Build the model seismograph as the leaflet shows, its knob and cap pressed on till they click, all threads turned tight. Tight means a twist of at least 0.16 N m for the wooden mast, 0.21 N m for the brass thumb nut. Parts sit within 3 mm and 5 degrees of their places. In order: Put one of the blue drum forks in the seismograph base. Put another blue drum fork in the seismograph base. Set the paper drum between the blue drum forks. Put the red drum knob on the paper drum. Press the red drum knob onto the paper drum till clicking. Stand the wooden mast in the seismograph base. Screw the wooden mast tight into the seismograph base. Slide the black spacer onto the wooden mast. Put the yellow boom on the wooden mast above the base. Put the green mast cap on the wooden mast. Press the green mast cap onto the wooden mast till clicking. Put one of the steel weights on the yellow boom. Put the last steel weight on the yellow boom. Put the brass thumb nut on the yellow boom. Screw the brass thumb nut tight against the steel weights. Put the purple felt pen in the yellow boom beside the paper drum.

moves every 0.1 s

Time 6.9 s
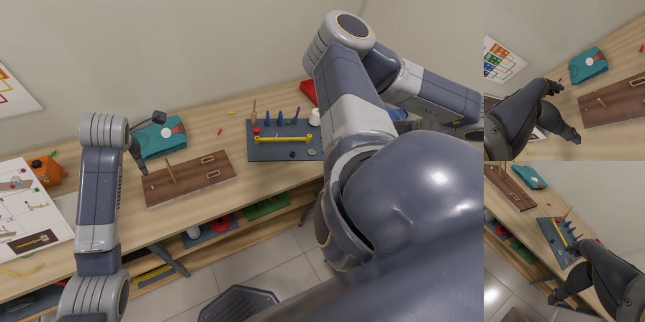C554 R590623344500600500442500582096t515488623i521606624m504606625r487607622l472604602e541550344 L425625342500600500558500418096t515512623i521394624m504394625r487393622l472396602e434619256

R500499498 L500499498
Rm500498500
Ri498500500m500481499r500489501l500498501
Ri496500500m500456485r500458494l502476507
Ri495500500m502446462r502437467l506446496
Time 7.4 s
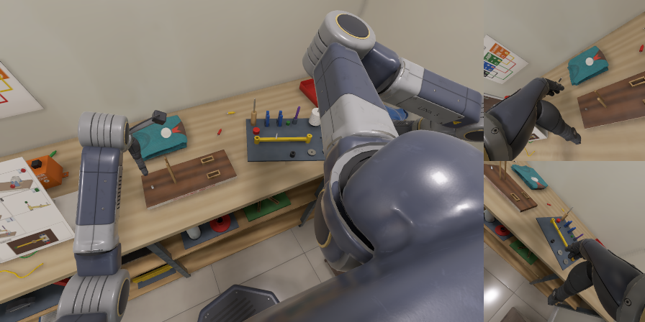C554 R590623344500600500442500582091t515488623i519605624m504582622r487588622l472597606e541550344 L425625342500600500558500418096t515512623i521394624m504394625r487393622l472396602e434619256

Rm502461457r503451448l507440468
Ri498500500m502484471r502479458l505464455
Rl501490466
Rm500499494
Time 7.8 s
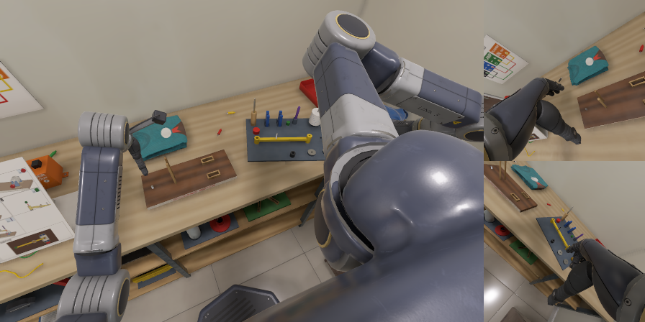C554 R590623344500600500442500582072t515488623i515605624m506544579r490539571l479538566e541550344 L425625342500600500558500418096t515512623i521394624m504394625r487393622l472396602e434619256

Rm500500495r500500498l500502495
Rr500500498l500501497
R502499497500501499500r500500498l501500498
R505499495499504499500r500500498e499506501
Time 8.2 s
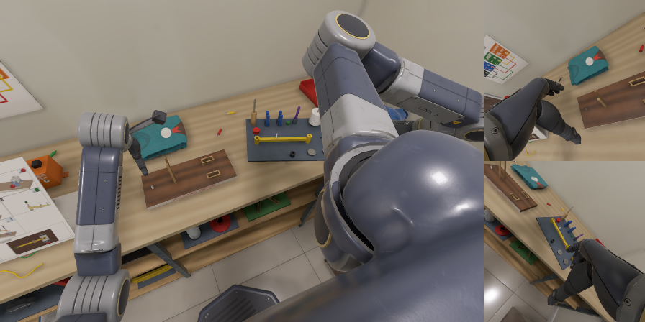C554 R591623344501600500443501582072t515488623i515606624m506544574r490539568l478539560e541550344 L425625342500600500558500418096t515512623i521394624m504394625r487393622l472396602e434619256

R509500492497506498500e501511501
R513500489496507497500e499513502
R516498487496510496500r500501499e499516502
R518497486495512495500e501521501
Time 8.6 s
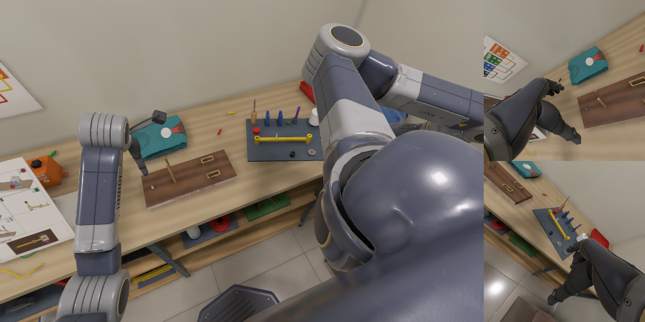C554 R596623340504600494453507588072t515488623i515606624m506544574r490539567l479539560e541556344 L425625342500600500558500418096t515512623i521394624m504394625r487393622l472396602e435619256

R520495485494513494500e500525501
R522493484494514493500e500527500
R522491484495515492500e502531498
R522489485496515491500e500535497
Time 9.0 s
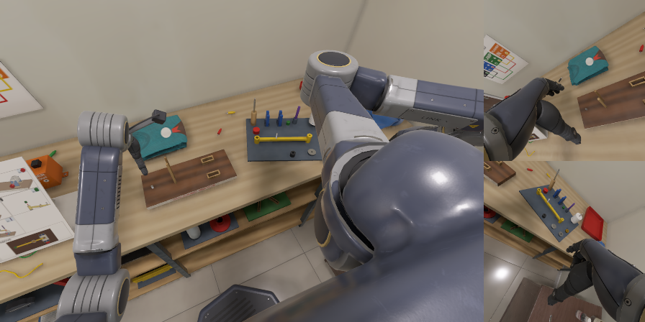C554 R606620333512598483475519595072t515488623i515606624m506544574r490540567l479539560e542568344 L425625342500600500557500418096t515512623i521394624m504394625r487393622l472396602e434618256

R522487487496514489500e499537495
R520484490496514488500e500539492
R516482494497513488500e501540489
R512482499499511488500e501542486
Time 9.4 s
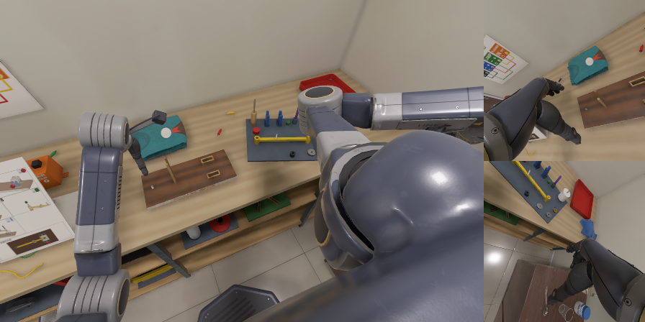C554 R616613329524593474500527596072t515488623i515606624m506544574r490540567l479539560e543585341 L425625342500600500558500418096t515512623i521394624m504394625r487393622l472396602e434619256

R507482505500509487500e500542483
R501483510500506487500e499543479
R494487515501503489500e499541476
R486491520501501490500e499539473
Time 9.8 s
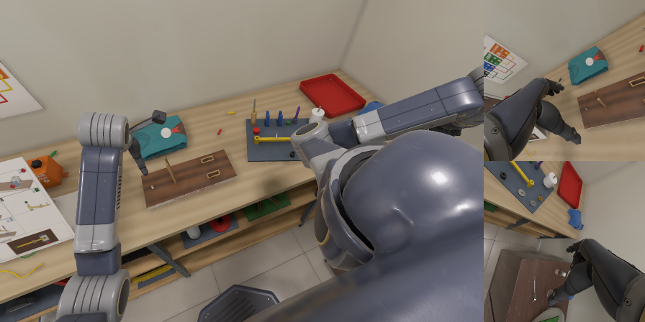C554 R617606334538588471514525596072t515488623i515606624m506544574r490540567l479539560e543603332 L425625342500600500558500418096t515512623i521394624m504394625r487393622l472396602e434619256

R481494523500497490500e499536472
R479496523497491489500e501530473
R478496523494485488500e503524476
R476498523493483489500e504520477
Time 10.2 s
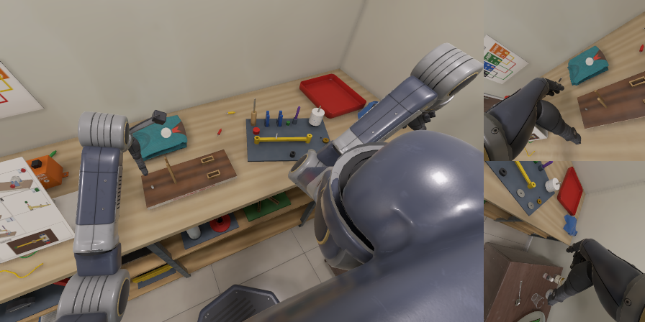C554 R609604345557578473506528596072t515488623i515606624m506544574r490540567l479539560e543617320 L425625342500600500558500418096t515512623i521394624m504394625r487393622l472396602e435619256

R471503523493482490500e503518477
R467509522493481491500e502518476
R462513523495482494500e502516477
R455518529501484501500e504513479
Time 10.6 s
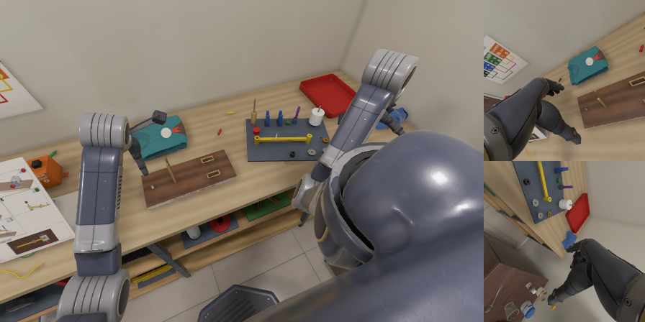C554 R594607357573567484485539591072t515488623i515606624m506544574r490540567l479539560e545625310 L425625342500600500558500418096t515512623i521394624m504394625r487393622l472396602e435619256

R448522534508486510500e505511481
R443524531510489517500e505509483
R440524524509492521500e505507484
R440523516506494523500e504506485
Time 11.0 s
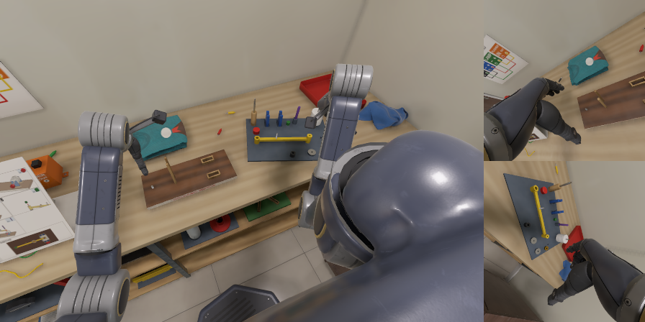C554 R569618371558581504462522590072t515488623i515606624m506544574r490540567l479539560e547629302 L425625342500600500558500418096t515512623i521394624m504394625r487393622l472396602e435619256

R441521509503495523500e504505487
R443519503501495523500e503504488
R448516497499496522500e502504489
R454513494497498519500e502503491
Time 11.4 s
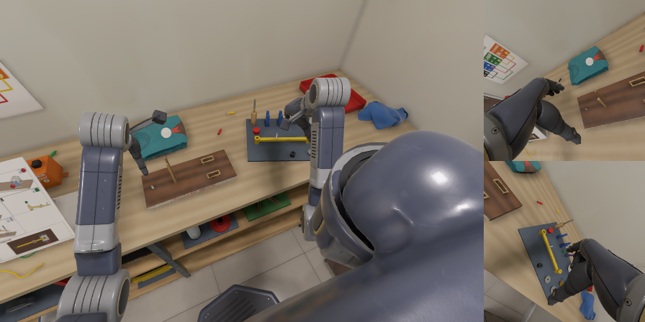C554 R542628373527596508451507587072t515488623i515606624m506544574r490540567l479539560e548631296 L425625342500600500558500418096t515512623i521394624m504394625r487393622l472396602e435619256

R459510493496498517500e501502493
R466507492496498515500e501502494
R473505491496499512500e501502495
R480504493497500509500e500501496
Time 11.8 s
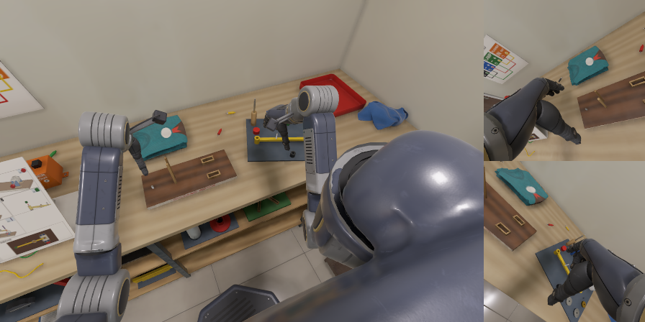C554 R526632370505600502448502585072t515488623i515606624m506544574r490540567l479539560e549632293 L425625342500600500558500418096t515512623i521394624m504394625r487393622l472396602e435619256

R487502495498500506500e500501497
R494500497
hold
hold
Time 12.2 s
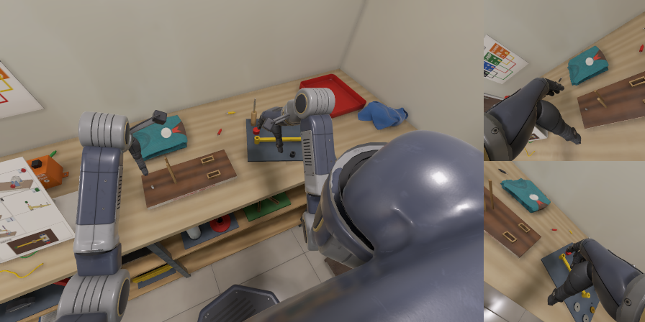C554 R522633369500600500448500585072t515488623i515606624m506544574r490540567l479539560e549633292 L425625342500600500558500418096t515512623i521394624m504394625r487393622l472396602e435619256

hold
hold
R500499498
R500498497
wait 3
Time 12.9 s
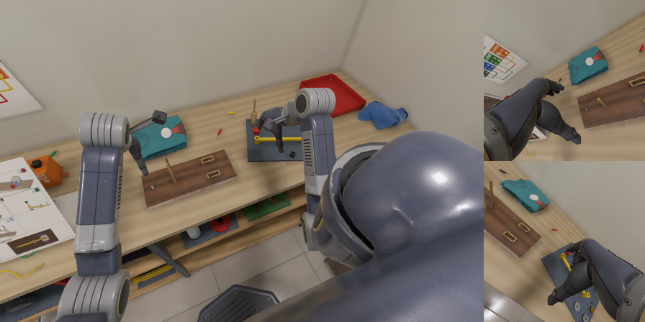C554 R522633369500600500448500585072t515488623i515606624m506544574r490540567l479539560e549633292 L425625342500600500558500418096t515512623i521394624m504394625r487393622l472396602e435619256

B501498500
B504490498
B508478495
B513466493
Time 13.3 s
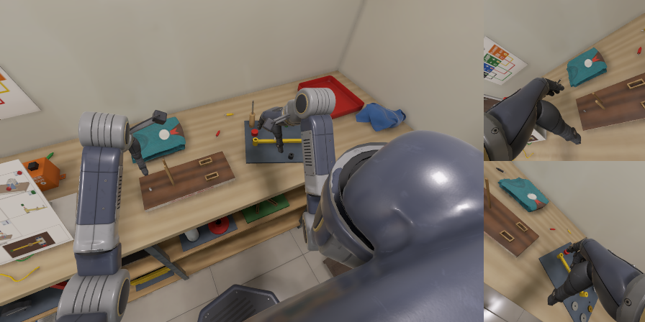C553 R525629371501600500447500585072t515488623i515606624m506544574r490540567l479539560e553629296 L428622344500600500558500419096t515512623i521394624m504394625r487393622l472396602e440616259

B517456491
B519449490
L502500501 B520446489
B520446489
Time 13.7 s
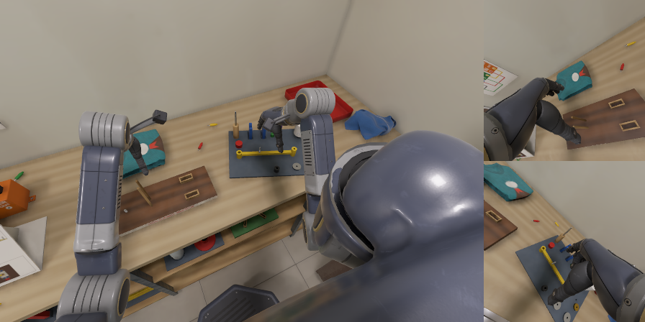C553 R525630374500600500449501586072t515488623i515606624m506544574r490540567l479539560e551629296 L428622348500600500557500418096t515512623i521394624m504394625r487393622l472396602e437615262

B519449490
B517455491
B514462492
B510472494
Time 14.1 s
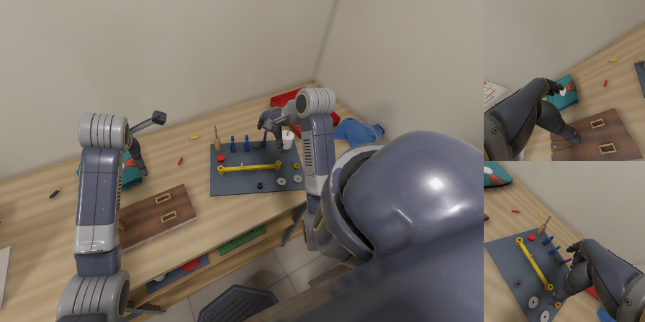C554 R524629370500600499448501586072t515488623i515606624m506544574r490540567l479539560e550629292 L428621344500600499557500418096t515512623i521394624m504394625r487393622l472396602e436615257

B506484497
hold
hold
hold
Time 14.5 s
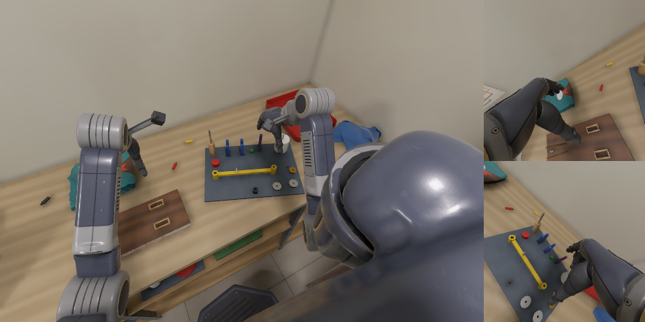C553 R522629372500600500448500585072t515488623i515606624m506544574r490540567l479539560e549629295 L426621345500600500557500418096t515512623i521394624m504394625r487393622l472396602e435615259

hold
hold
hold
hold
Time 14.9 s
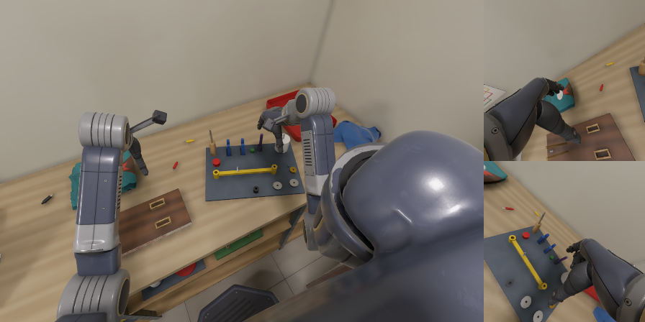C554 R522630374500600500447500585072t515488623i515606624m506544574r490540567l479539560e549629297 L426622347500600500558500419096t515512623i521394624m504394625r487393622l472396602e436615261

hold
hold
hold
R494501503500502500500t500506502i500494502
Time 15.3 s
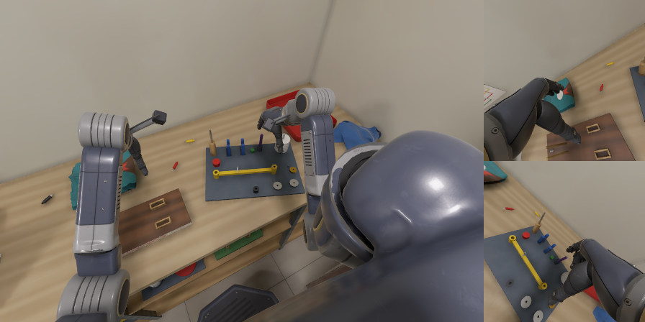C554 R522629373500600500447500585072t515488623i515606624m506544574r490540567l479539560e549629297 L426622346500600500558500419096t515512623i521394624m504394625r487393622l472396602e436615261

R488504509500504500500t500512502i500489502
R481507513500507500500t500511501i500488501
R475508516501509500500t500511500i500489500
R469510520501511500500t500509499i500490499
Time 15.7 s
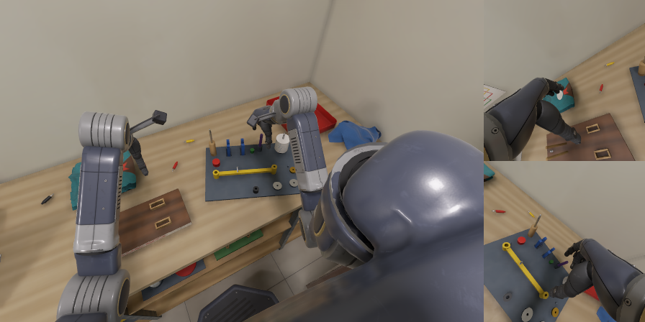C554 R514631376500600499457501590051t515501625i515591626m506544574r490540567l479539560e547627296 L426620344500600500557500418096t515512623i521394624m504394625r487393622l472396602e435613258

R464512525501513500500t500510500i500496500
R458514529501515500500t500504500i500495500
R456516530501516500500t499500500i500499500
R460518527501514500500t500507500i500491500m500500499r500500499l500500499
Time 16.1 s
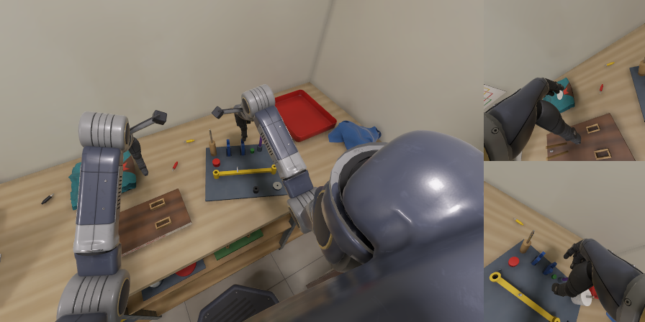C554 R496639392500600499477501597040t515509625i515584625m506544574r490540567l479539560e541625310 L426622346500600500558500419096t515512623i521394624m504394625r487393622l472396602e436615261

R466521522501512500500t500502500i500498500m500499500l500501500
R477524515501508500500t500507500i500491500m500500499l500500499
R488525508501505501500t500499500i500502500m500500501l500500501e495498504
R495520502
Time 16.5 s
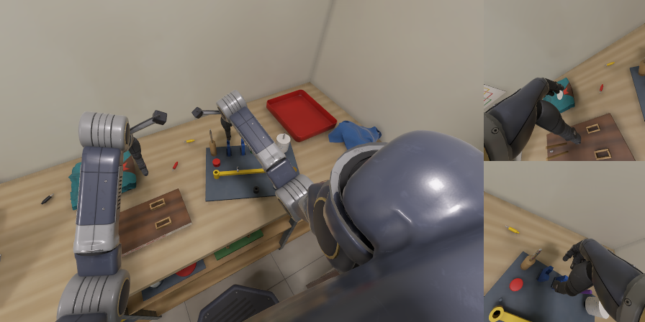C554 R486650400500600499490501599032t515514625i515578626m506544574r490540566l479539559e536622315 L426622346500600500558500419096t515512623i521394624m504394625r487393622l472396602e436615260

R499514499
R499509498
R500505499
hold
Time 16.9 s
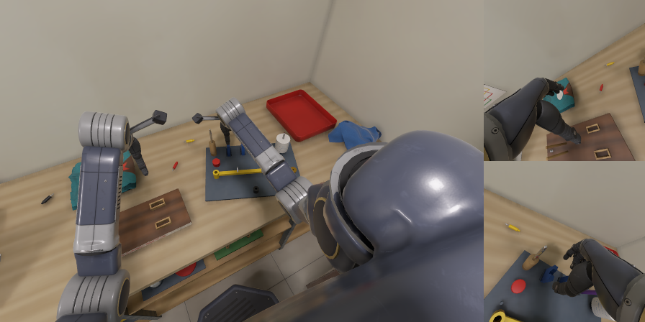C554 R485655400500600500490500600036t515512625i515582626m506544575r490540566l479539560e536623314 L426622346500600500558500419096t515512623i521394624m504394625r487393622l472396602e436615261

hold
hold
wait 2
R500505498
R500512498
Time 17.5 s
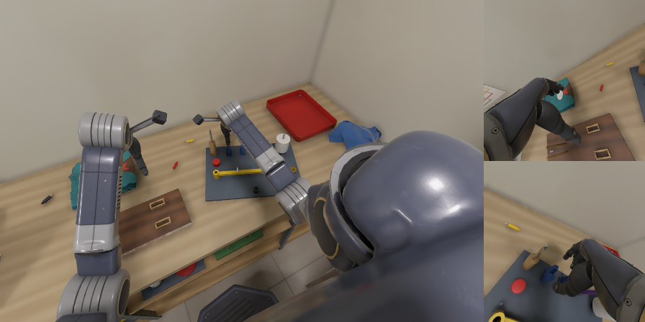C554 R485657400500600500490500600036t515512625i515582626m506544575r490540566l479539560e536623313 L426622346500600500558500419096t515512623i521394624m504394625r487393622l472396602e436615261

R500517498500501499500
R500520499
R499519499
R500516499
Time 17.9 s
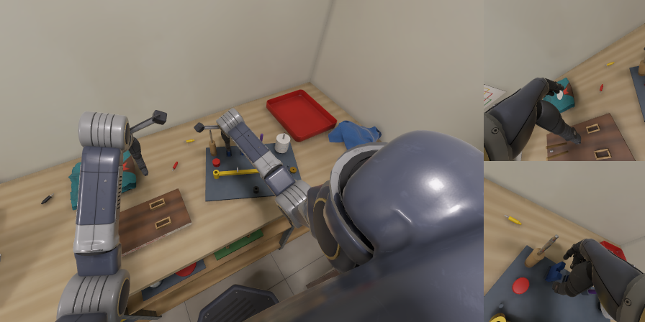C554 R485665400501600499491501600036t515512625i515582626m506544575r490540566l479539560e536624312 L426622346500600500558500419096t515512623i521394624m504394625r487393622l472396602e436615261

R500512498
R500508498
hold
hold
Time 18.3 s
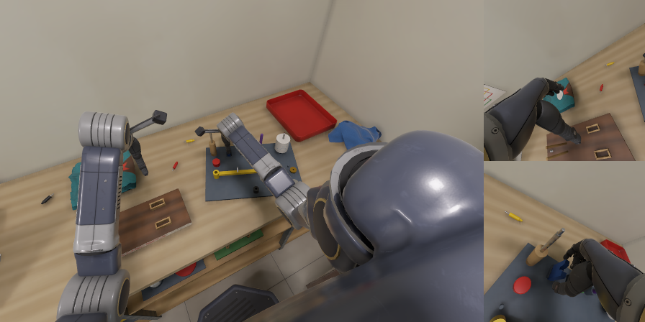C554 R485669400501600500491500600036t515512625i515582626m506544575r490540566l479539560e535624311 L426622346500600500558500419096t515512623i521394624m504394625r487393622l472396602e436615261

hold
Rt500505500i500495500
hold
Ri500495500
Rt500504500i500495500
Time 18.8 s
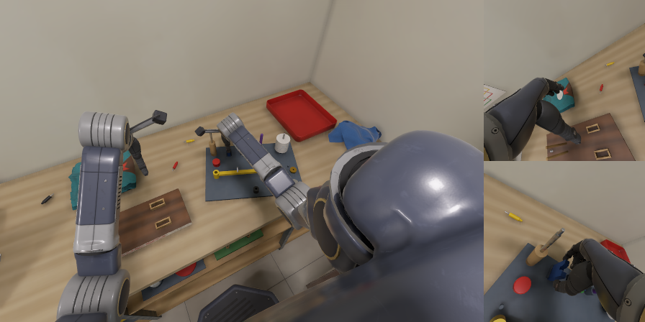C554 R485668400500600500491500600029t515516625i515577626m506544575r490540566l479539560e536624311 L426622346500600500558500419096t515512623i521394624m504394625r487393622l472396602e436615261

Rt500504500i500495500
Rt500504500i500495500
Rt500505500i500495500
Rt500505500i500497500
Rt500508498i500492498m500500499l500500499
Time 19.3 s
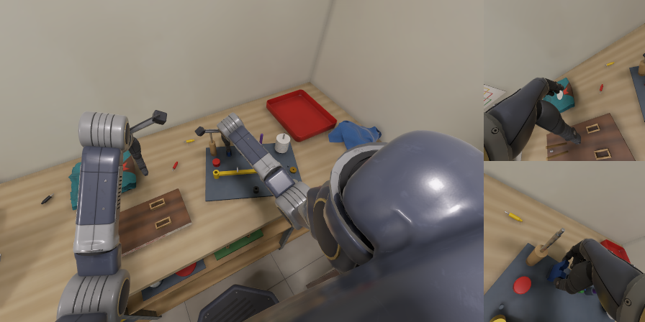C554 R485668400500600500491500600022t515520625i515572626m506544575r490540566l479539560e536624311 L426622346500600500558500419096t515512623i521394624m504394625r487393622l472396602e436615261

Rt501516496i502483496m500500497r500500497l501500497
Rt502523494i503476493
Ri503477493m500500497r500500497l501501497
Rt502523494i503476493m500500497r500500497l501500497
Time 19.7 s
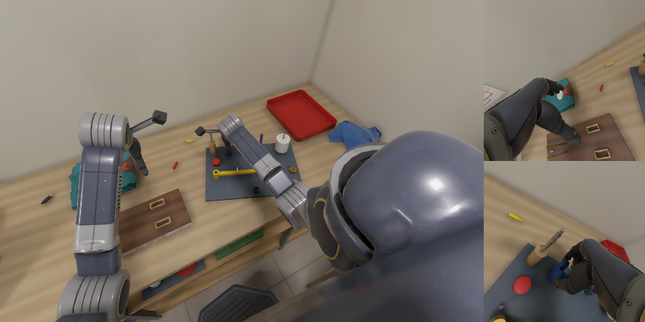C554 R485669400500600500491500600021t515521624i516570625m506544571r490540562l479540556e536624311 L426622346500600500558500419096t515512623i521394624m504394625r487393622l472396602e436615261

Ri503477493m500500497l500500498
Rm500500497r500500497l500500498
R500499499
Rm500500497r500501497l500501498
L498495497
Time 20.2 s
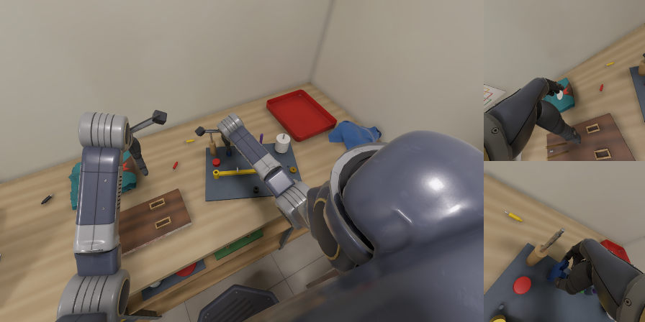C554 R485669400500600500491500600021t515521624i516570625m506544567r490540559l479540554e536624311 L426622346500600500558500419096t515512623i521394624m504394625r487393622l472396602e436615261

Rm500500497l500501498 L494489494
L489482491
Rm500501498r500501499 L486476489
L485474489
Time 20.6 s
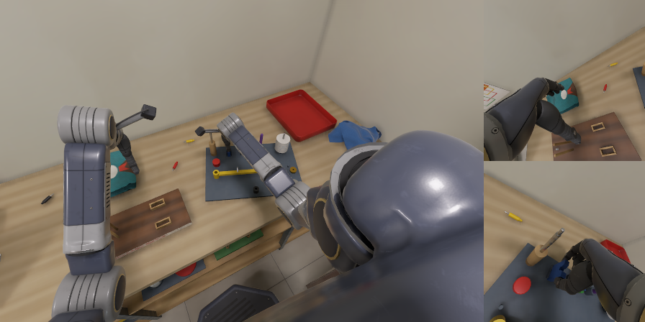C554 R485669400500600500491500600021t515521624i516570625m506544564r490541557l478541552e535624311 L422615343500600500558500419096t515512623i521394624m504394625r487393622l472396602e434614262

L486475489
Rm500501499r499501499l500501499 L488479490
L490483492
L493489494
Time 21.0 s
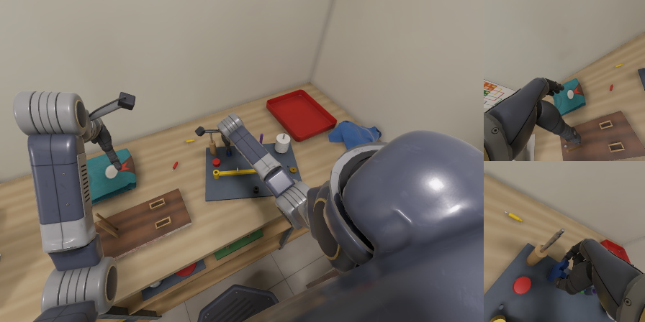C554 R485669400500600500491500600021t515521624i516570625m506545563r490542556l478542551e536624311 L416605340500600500558500418096t515512623i521394624m504394625r487393622l472396602e430610264

hold
hold
L501499499
hold
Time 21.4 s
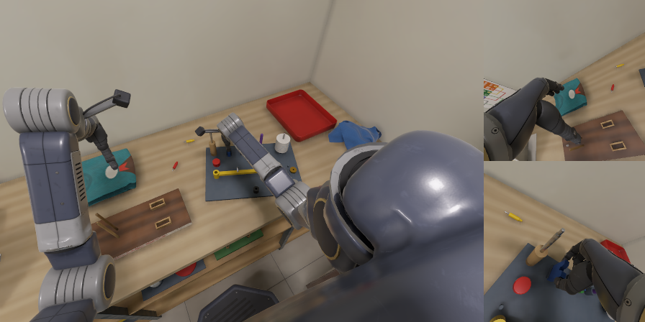C554 R485669400501600500491500600022t515521624i516570625m506546563r490542556l478542551e536624311 L416604339500600500558500418096t515512623i521394624m504394625r487393622l472396602e430610265

R500495498
R500489498
R499481496500498501500
R498474493500496500500
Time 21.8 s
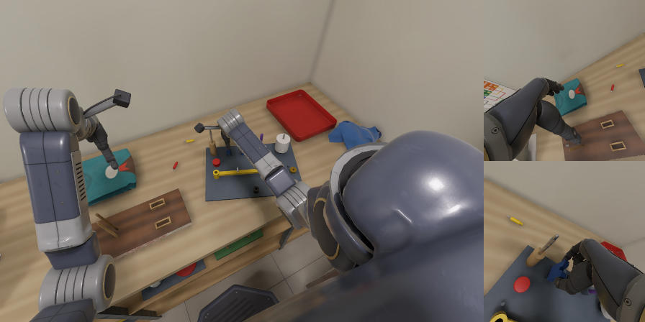C554 R485663399500600500489500599022t515521624i516570625m506546563r490542556l478542551e536624311 L416604339500600500558500418096t515512623i521394624m504394625r487393622l472396602e430610265

R494473484500492500500
R489476472500486500500
R485481461500479500500e508507485
R482486453500474500500e509508481
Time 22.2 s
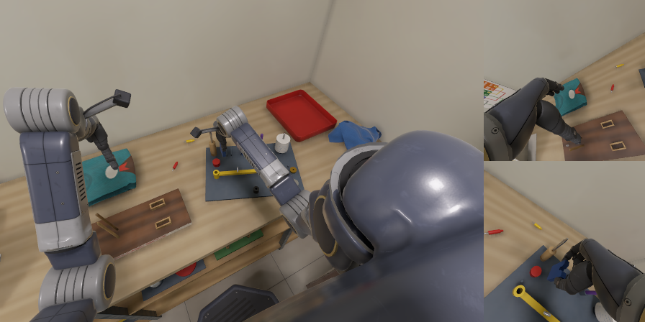C554 R480653386500600500464500593022t515521624i516570625m506546563r490542556l478542551e538627306 L416604339500600500558500418096t515512623i521394624m504394625r487393622l472396602e430610265

R479490448500472500500e506508479
R478491447500471500500e504507481
R477491450499471500500
R475492454499471500500t503524494i502477493r500501500
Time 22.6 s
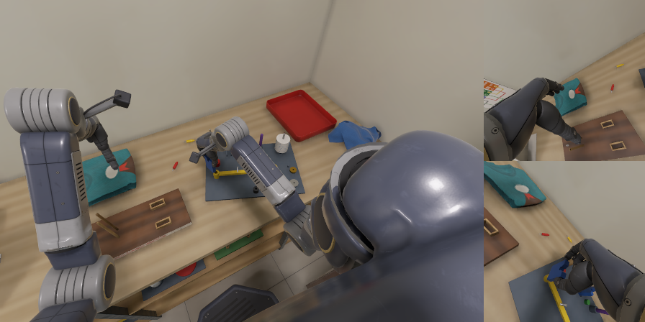C554 R470649364500600500428500569022t515521624i516570625m506546563r490542556l478542551e540630298 L416604339500600500558500418096t515512623i521394624m504394625r487393622l472396602e430610265

R472493459500471500500
R470494464500471500500
R468494469499471500500
R466495474499471500500
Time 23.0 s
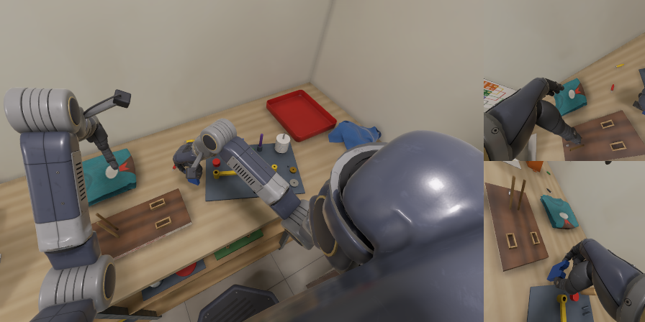C554 R456647349500600500405500531022t516521624i515570625m506546563r490543556l478542551e539629301 L416604339500600500558500419096t515512623i521394624m504394625r487393622l472396602e430610265

R463496479500471500500
R460497483500471500500
R459497486500472500500
R459497487500473501500
